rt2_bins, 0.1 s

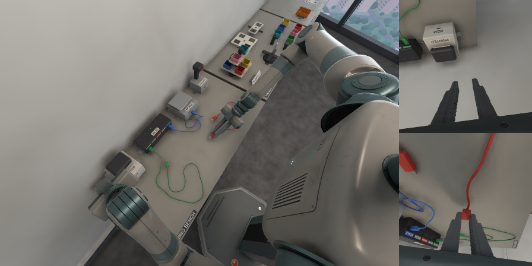R 424 -247 55, 29 62 -72, -90 43 0, 17. L 588 251 311, 70 0 -71, -1 100 0, 30. Base. Camera 265 214 935, 23 -42 -88, -83 -55 4

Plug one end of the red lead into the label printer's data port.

0 133 146 129 128 127 113 255 128 128 128 128 128 128 196 128 128 128
